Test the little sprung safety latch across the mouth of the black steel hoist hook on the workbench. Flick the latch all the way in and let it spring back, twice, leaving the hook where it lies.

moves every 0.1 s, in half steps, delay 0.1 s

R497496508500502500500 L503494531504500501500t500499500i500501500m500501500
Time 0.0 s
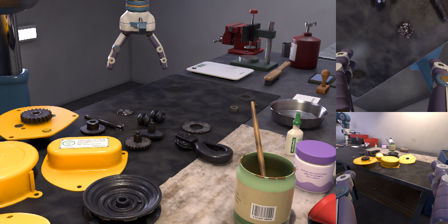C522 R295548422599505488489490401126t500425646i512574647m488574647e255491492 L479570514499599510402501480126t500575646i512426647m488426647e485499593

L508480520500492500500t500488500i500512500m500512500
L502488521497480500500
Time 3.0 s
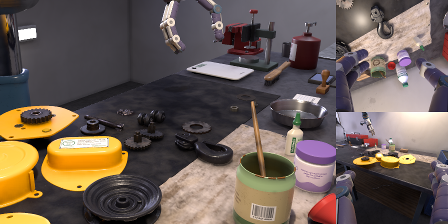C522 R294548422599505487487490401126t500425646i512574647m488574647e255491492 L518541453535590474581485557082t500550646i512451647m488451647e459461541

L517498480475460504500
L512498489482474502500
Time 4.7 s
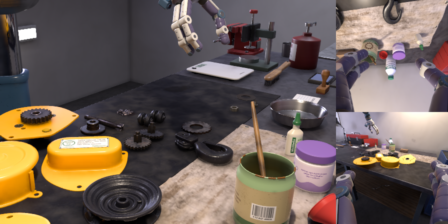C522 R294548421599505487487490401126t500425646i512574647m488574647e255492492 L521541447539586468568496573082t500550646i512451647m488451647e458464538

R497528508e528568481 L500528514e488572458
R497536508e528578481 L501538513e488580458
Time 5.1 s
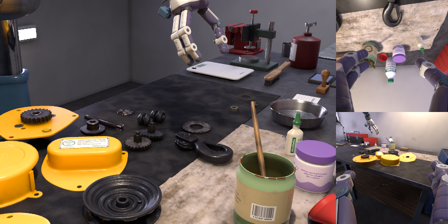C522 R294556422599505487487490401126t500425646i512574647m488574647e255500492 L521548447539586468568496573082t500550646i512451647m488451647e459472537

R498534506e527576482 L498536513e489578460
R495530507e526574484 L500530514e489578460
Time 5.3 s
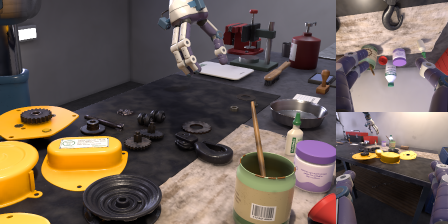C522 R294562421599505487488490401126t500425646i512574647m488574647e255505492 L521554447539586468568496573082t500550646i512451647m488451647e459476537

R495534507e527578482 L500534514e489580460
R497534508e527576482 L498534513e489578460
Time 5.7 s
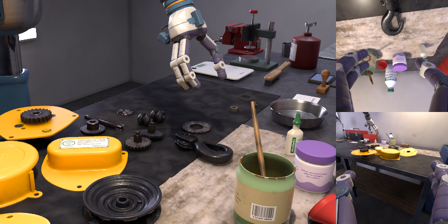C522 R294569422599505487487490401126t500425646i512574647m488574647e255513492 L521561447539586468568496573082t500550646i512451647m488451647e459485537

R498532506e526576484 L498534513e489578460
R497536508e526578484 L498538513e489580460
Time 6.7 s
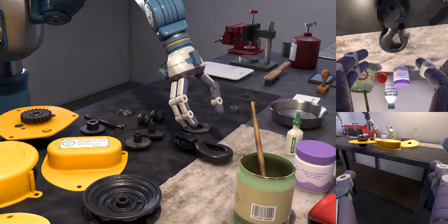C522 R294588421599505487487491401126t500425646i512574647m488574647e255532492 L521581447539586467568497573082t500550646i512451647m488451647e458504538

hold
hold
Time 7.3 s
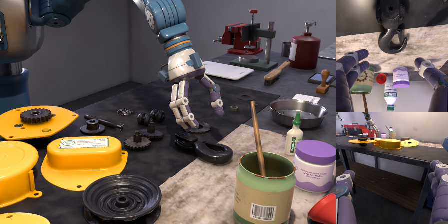C522 R294588422599505487487490401126t500425646i512574647m488574647e255531492 L522583445538587469569496573073t500545646i512455647m488455647e458506535

L505542489506502502500t500494500i500505500m500505500
L502548494506502502500t500499500
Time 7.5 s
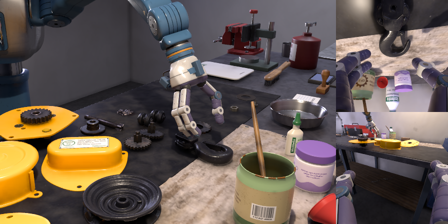C522 R294588422599505487487490401126t500425646i512574647m488574647e255531492 L523587443537588471569495572062t500539645i512459647m488459647e457513530

L498546503t500496499i500504499m500504499
L496534509t500483497i500513498m500513498
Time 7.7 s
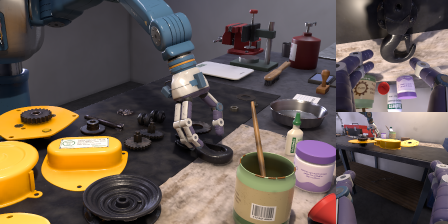C522 R294588421599505487487490401126t500425646i512574647m488574647e255531492 L523593442536589472570494571062t500540646i512461647m488461647e457518527

L497520515t500494499i500504499m500504499
L496510517t500503501i500499501m500499501
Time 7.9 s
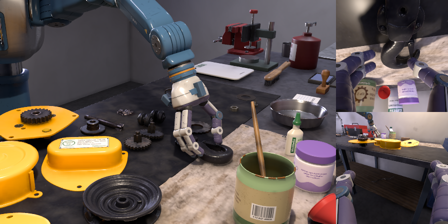C522 R294588422599505487487490401126t500425646i512574647m488574647e255531492 L523596441536589471570494571045t500529644i512467646m488467646e457519527

L497508518t500511502
Lt500511502i500496501m500496501
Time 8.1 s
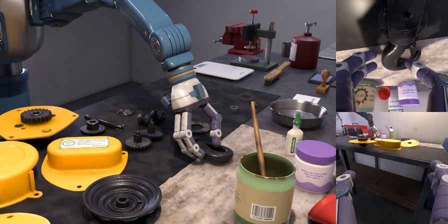C522 R294588422599505487487490401126t500425646i512574647m488574647e255531492 L523596441537588471570494571051t500532645i512463647m488463647e457520526

Lt500512501
Lt500512501
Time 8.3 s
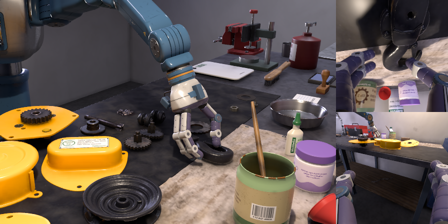C522 R294588422599505487487490401126t500425646i512574647m488574647e255532492 L523596441537588471570494571053t500533645i512463647m488463647e457520526

L501504520t500513501
Lt500499502i500506500m500506500
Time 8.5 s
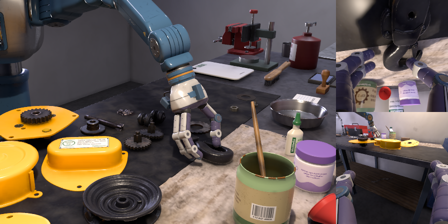C522 R294588422599505487487490401126t500425646i512574647m488574647e255532492 L523596441537588471570494571054t500534645i512462647m488462647e457520526

Lt500491501i500512500m500512500
Lt500489501i500512500m500512500
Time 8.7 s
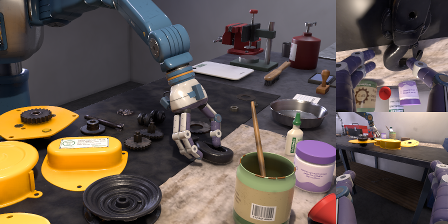C522 R294588422599505487487490401126t500425646i512574647m488574647e255532492 L523596441537588471570494571046t500530645i512467647m488467647e457520526

Lt500488500i500513500m500513500
Lt500495500i500513500m500513500
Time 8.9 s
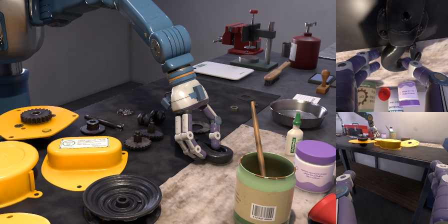C522 R294588422599505487487490401126t500425646i512574647m488574647e255532492 L523597441536589471570494571032t500523646i512473647m488474647e457520526

L495496518500498500500t500495500i500501500m500501500
Lt500490496i500509497m500509497
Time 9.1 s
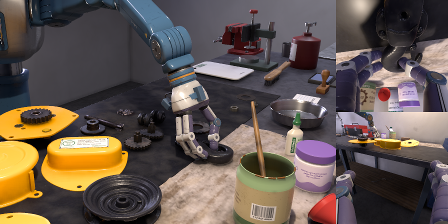C522 R294588422599505487487490401126t500425646i512574647m488574647e255532492 L523597441536589471570494571026t500520646i512477648m488478648e457520526

Lt500478490i500517493m500516493
Lt500473485i500524490m500524490
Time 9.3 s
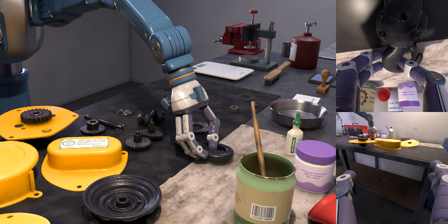C522 R294588422599505487487490401126t500425646i512574647m488574647e255532492 L523597441536589472570494571021t500516644i512478647m488479646e457520526

L496496517
Lt500472484i500526489m500526489
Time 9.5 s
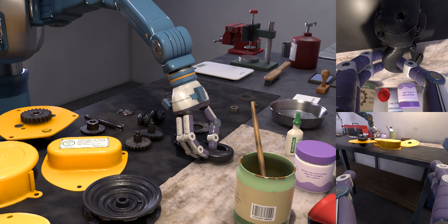C522 R294588422599505487487490401126t500425646i512574647m488574647e255532492 L523597441536589472570494571020t500516644i512478646m488479646e457521526

Lt500472485
L493498517i500526489
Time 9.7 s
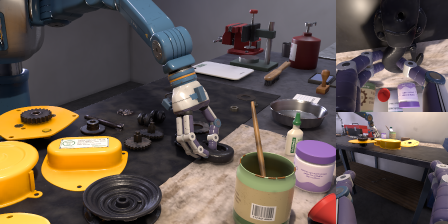C522 R294588422599505487487490401126t500425646i512574647m488574647e255532492 L523597441536589471570495571020t500516644i512478646m488479646e457521526

L493500517m500525490
L496502517
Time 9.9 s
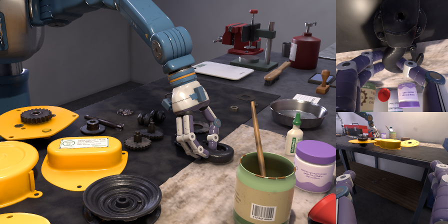C522 R294588422599505487487490401126t500425646i512574647m488574647e255532492 L523597441536589471570495571020t500516644i512479646m488479646e457521526

hold
L494504515
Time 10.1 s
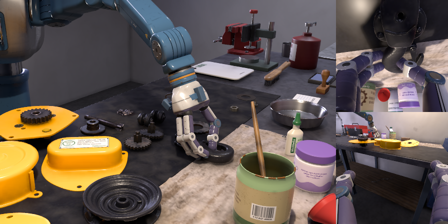C522 R294588422599505487487490401126t500425646i512574647m488574647e255532492 L523597441536589471570494571020t500516644i512479646m488480646e457521526

L494506515
hold
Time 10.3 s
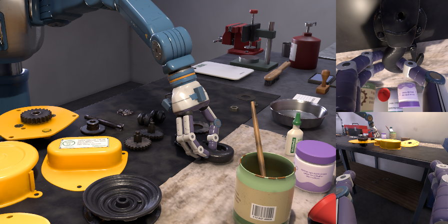C522 R294588422599505487487490401126t500425646i512574647m488574647e255532492 L523597441536589471570494571020t500516644i512479646m488480646e457521526

hold
L495500518t500485494i500514496m500513496
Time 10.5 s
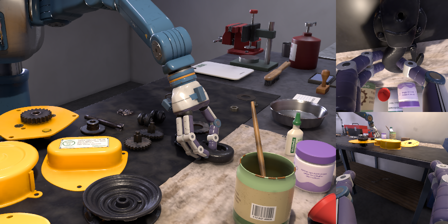C522 R294588422599505487487490401126t500425646i512574647m488574647e255532492 L523597441536589471570494571020t500516644i512479646m488480646e457521526

L495494518t500499500i500501500m500501500
L496488517t500502500i500498500m500498500
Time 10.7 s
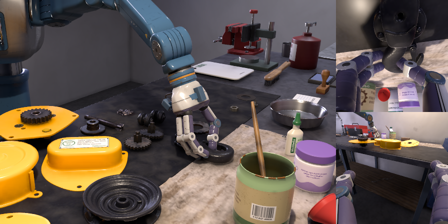C522 R294588422599505487487490401126t500425646i512574647m488574647e255532492 L523597442536589471570494571021t500517644i512478647m488479646e457520526

L496482517t500504500i500496500m500496500
L494480515t500512500i500490500m500490500
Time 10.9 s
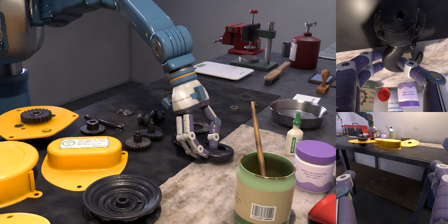C522 R294588422599505487487490401126t500425646i512574647m488574647e255532492 L523595441536589471570494571026t500519644i512475647m488477646e457520526

L495486518t500520501i500484500m500485500
Li500488500
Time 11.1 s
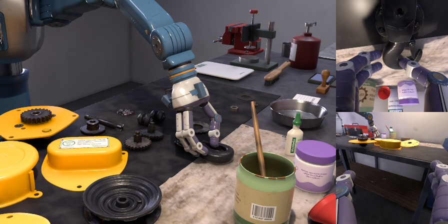C522 R294588422599505487487490401126t500425646i512574647m488574647e255532492 L523594441536589471570494571040t500528645i512469647m488471647e457519527

L496496517
L496500517
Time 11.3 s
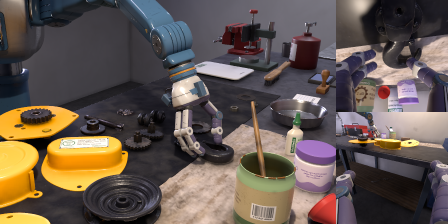C522 R294588422599505487487490401126t500425646i512574647m488574647e255532492 L523595441536589472570494571057t500537645i512463647m488464646e457519527

L496502517
L496506517
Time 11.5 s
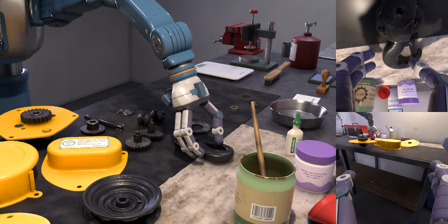C522 R294588422599505487487490401126t500425646i512574647m488574647e255532492 L523595442536589472570494571058t500538645i512462647m488463646e457520527

L496506517
L494504515t500501500
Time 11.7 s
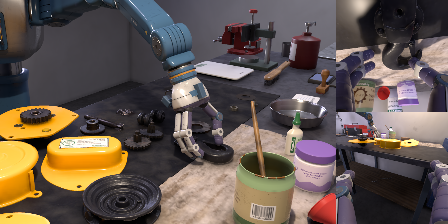C522 R294588422599505487487490401126t500425646i512574647m488574647e255532492 L523596441536589471570494571059t500539645i512462647m488463646e457520526

L495504518
hold
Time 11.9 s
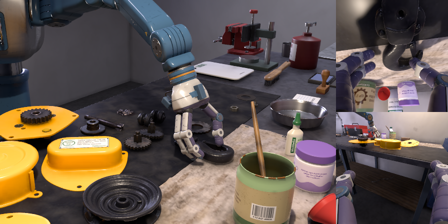C522 R294588422599505487487490401126t500425646i512574647m488574647e255532492 L523596442536589472570494571060t500539645i512462647m488463646e457520526

L496502517
Lt500499501
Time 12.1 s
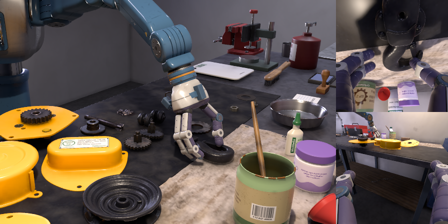C522 R294588422599505487487490401126t500425646i512574647m488574647e255532492 L523596442536589472570494571060t500539645i512462647m488463646e457520526

hold
Lt500500501i500506500m500506501
Li500512500m500512500
